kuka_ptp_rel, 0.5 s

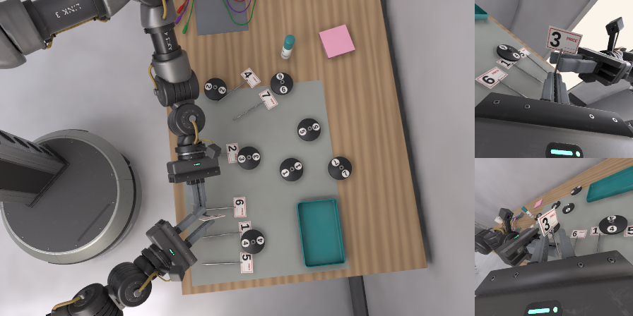R joints 64 -12 -77 58 -24 3 -100, 559 320 117, 14 95 -30, 88 -25 -39, 22. L joints 66 74 -111 110 25 7 -86, 538 326 89, 72 -66 -21, -54 -72 44, 3. Torso joints 737. Camera 623 359 1037, -10 12 -99, 78 63 0

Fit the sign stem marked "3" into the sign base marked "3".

R: GRIP(0.0)
L: GRIP(21.9)
